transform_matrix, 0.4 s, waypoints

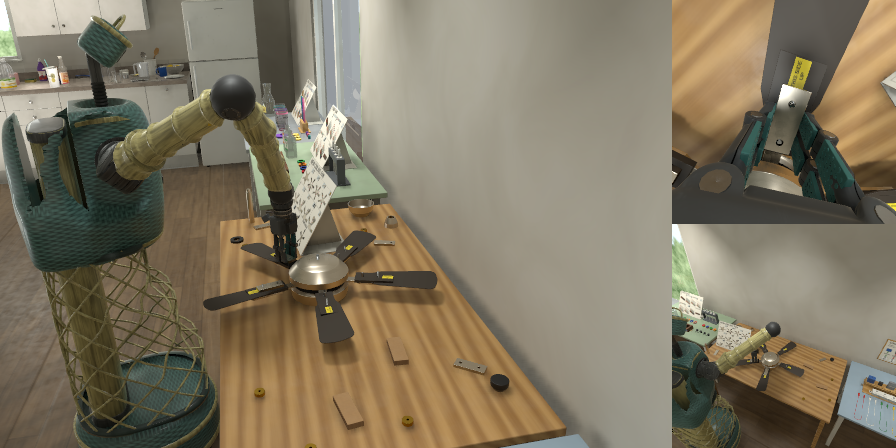R 538 -335 854, 0 1 -100, 93 36 1, 31. Base. Camera 1 -2060 1708, 36 85 -39, 91 -40 -4
matrix: -0.362 0.932 0.003 0.538 0.932 0.362 0.009 -0.335 0.007 0.006 -1.000 0.854; gripper: 0.031
base: 0.000 0.000 0.000

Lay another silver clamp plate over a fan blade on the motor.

matrix: -0.362 0.932 0.005 0.539 0.932 0.362 0.008 -0.335 0.006 0.007 -1.000 0.848; gripper: 0.022
base: 0.000 0.000 0.001
